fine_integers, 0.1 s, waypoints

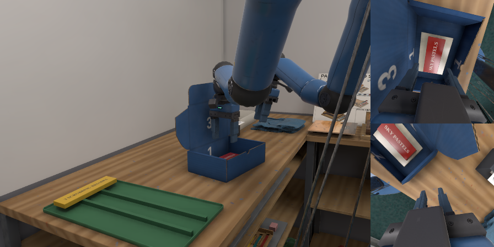R 501 -338 147, 16 15 -98, 90 -44 8, 30. L 505 -127 111, 1 0 -100, -100 -9 -1, 67. Base. Camera -187 681 394, 72 -65 -21, -68 -74 -3
50078,-33801,14699,-26071,-16471,-3353,3028,50483,-12734,11084,-23237,21138,-117,6667,0,0,0

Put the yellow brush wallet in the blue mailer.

50116,-33729,14748,-26077,-16474,-3351,3028,48750,2005,13304,-23369,21049,-121,6667,-2,0,2
